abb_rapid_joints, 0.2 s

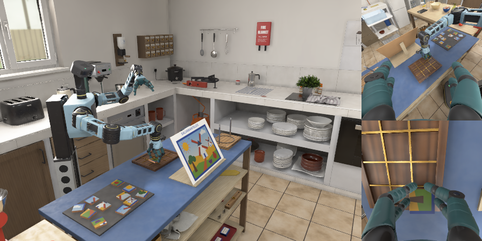R joints 80 53 -90 93 -92 78 -92, 505 -243 58, 1 9 -100, 67 -74 -7, 12, tips 19 -16 129, 19 12 128, -19 34 131, -19 -32 131. L joints 77 39 -31 100 -73 89 -115, 464 85 436, 15 -80 -57, -99 -9 -13, 112, tips 19 66 131, 19 -66 131, -19 -66 131, -19 66 131. Torso joints 726. Base. Camera 389 -1820 848, 17 93 -32, 98 -18 -2
T_ROB_R: MoveAbsJ [80.4,53.2,-90.4,93.5,-92.4,78.4,-91.8], vmax, fine, tool0;
T_ROB_R: g_MoveTo 11.6;
T_ROB_R: Set_thumb [18.6,-16.0,128.8];
T_ROB_R: Set_index [18.6,11.8,127.8];
T_ROB_R: Set_middle [-18.6,33.7,130.9];
T_ROB_R: Set_ring [-18.6,-32.5,131.0];
T_ROB_L: MoveAbsJ [76.7,39.3,-30.6,100.3,-72.9,89.5,-115.2], vmax, fine, tool0;
T_ROB_L: g_MoveTo 111.7;
T_ROB_L: Set_thumb [18.6,66.1,131.0];
T_ROB_L: Set_index [18.6,-66.2,131.0];
T_ROB_L: Set_middle [-18.6,-66.2,131.0];
T_ROB_L: Set_ring [-18.6,66.2,131.0];
Set_torso [725.9];
Set_base [0.0,0.0,0.0];

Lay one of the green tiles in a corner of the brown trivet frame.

T_ROB_R: MoveAbsJ [79.6,54.0,-90.5,93.3,-92.2,77.8,-92.7], vmax, fine, tool0;
T_ROB_R: g_MoveTo 11.4;
T_ROB_R: Set_thumb [18.6,-15.8,128.8];
T_ROB_R: Set_index [18.6,11.2,127.0];
T_ROB_R: Set_middle [-18.6,19.2,128.3];
T_ROB_R: Set_ring [-18.6,-17.9,128.2];
Set_base [0.1,-0.1,0.0];
